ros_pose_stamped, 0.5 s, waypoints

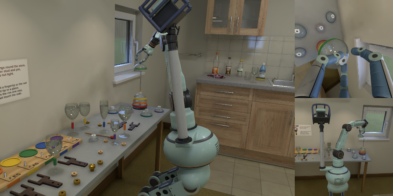R 402 -407 408, 56 5 -83, 66 -64 40, 29, tips 0 -9 147, 25 14 147, -27 16 147. Base. Camera -364 1422 611, 34 -91 -24, -93 -36 4
pose: {position: {x: 0.4020, y: -0.4070, z: 0.4082}, orientation: {x: 0.863, y: 0.412, z: 0.274, w: 0.103}}
gripper: {position: 0.0294}
thumb: {thumb_x: 0.0000, thumb_y: -0.0085, thumb_z: 0.1472}
index: {index_x: 0.0248, index_y: 0.0141, index_z: 0.1465}
middle: {middle_x: -0.0266, middle_y: 0.0159, middle_z: 0.1470}
base: {forward: 0.0000, left: 0.0000, turn_left: 0.000}

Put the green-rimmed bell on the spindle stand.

pose: {position: {x: 0.4117, y: -0.4932, z: 0.3782}, orientation: {x: 0.869, y: 0.395, z: 0.275, w: 0.111}}
gripper: {position: 0.0148}
thumb: {thumb_x: 0.0000, thumb_y: -0.0045, thumb_z: 0.1444}
index: {index_x: 0.0250, index_y: 0.0142, index_z: 0.1470}
middle: {middle_x: -0.0183, middle_y: 0.0109, middle_z: 0.1442}
base: {forward: 0.0000, left: -0.0001, turn_left: 0.000}
